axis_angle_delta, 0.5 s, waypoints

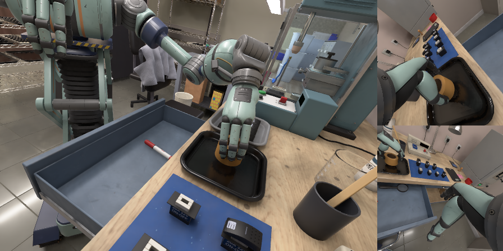R 451 47 345, 0 0 -100, 100 0 0, 96, tips 15 -12 123, 21 106 124, 4 106 125, -13 107 122. L 662 378 207, 12 13 -98, -76 64 -1, 57, tips 14 -11 124, 21 -81 126, 4 -84 125, -13 -80 122. Camera 903 140 431, -76 40 -52, 36 92 18

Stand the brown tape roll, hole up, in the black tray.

right position: 0.0 0.0 0.0
left position: 0.1 0.0 -2.1; rotation: 0.16 -0.97 0.20 0.4; gripper: 4.2; thumb: -0.1 -2.1 -0.3; index: -0.1 1.1 -0.1; middle: 0.0 0.8 -0.1; ring: 0.1 0.4 -0.1
